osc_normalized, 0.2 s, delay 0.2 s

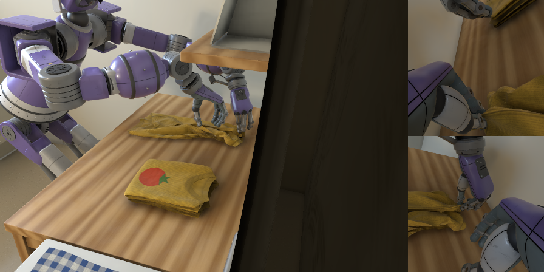R 616 -112 122, 0 0 -100, 77 64 0, 34, tips 15 22 124, 21 71 126, 4 71 125, -13 72 122. L 701 18 49, 17 7 -98, -41 91 -1, 0, tips 15 -37 126, 21 -52 126, 8 -50 125, -13 -47 122. Base. Camera 866 -1010 592, -24 84 -49, 96 29 3

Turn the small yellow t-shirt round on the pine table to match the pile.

[0.000, 0.000, 0.000, 0.000, 0.000, 0.000, 0.29, 0.000, 0.000, 0.000, 0.000, 0.000, 0.000, 0.000, 0.000, 0.000, 0.000, 0.000, 0.000, -0.011, 0.038, 0.056, 0.000, 0.000, 0.000, 1.00, 0.000, 0.000, 0.000, 0.000, 0.000, 0.000, 0.000, 0.000, 0.000, 0.000, 0.000, 0.000, 0.000, 0.000, 0.000]
